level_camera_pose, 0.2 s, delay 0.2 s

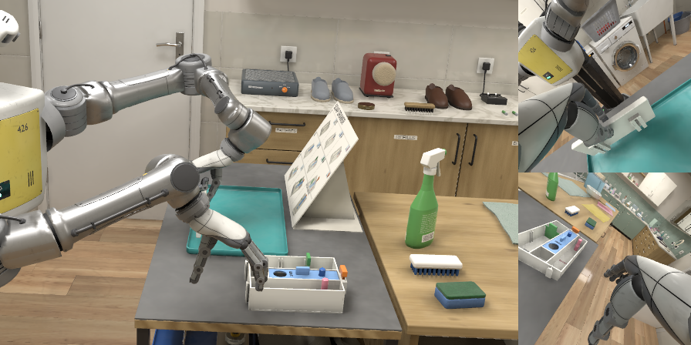R -23 626 1169, 2 100 0, 100 -2 -4, 104, tips 9 -10 133, 25 112 135, 7 113 135, -11 113 131. L -107 659 1642, -5 100 0, 100 5 -2, 0, tips 17 -38 134, 17 -61 136, 7 -48 74, -11 -44 65. Base. Camera 760, 2 33 94, 100 -6 0
R494656542502600500600498496104t500500500i500500500m500500500r500500500 L473665660495600500600505498000t500500500i500500500m500500500r500500500 B500500500

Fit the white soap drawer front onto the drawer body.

L480651644495600500600505500001t501487495i502513495m500500495r500498496
